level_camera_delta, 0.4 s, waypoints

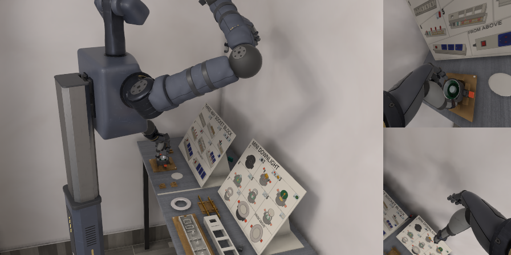R 187 310 1383, 13 99 9, 82 -15 55, 96, tips 15 -12 123, 21 106 124, 4 106 125, -13 107 122, -28 104 102. L -109 949 1664, 0 100 0, -55 1 -83, 41, tips 14 -7 125, 15 -82 126, 6 -44 69, -10 -41 61, -21 -40 55. Base. Camera 1006, 2 43 90, 100 -4 0

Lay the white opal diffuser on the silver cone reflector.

R500500500500500500500t500500500 L499498500500500499502t501500500i500495500m500500505r500501503l500501503 B500500500
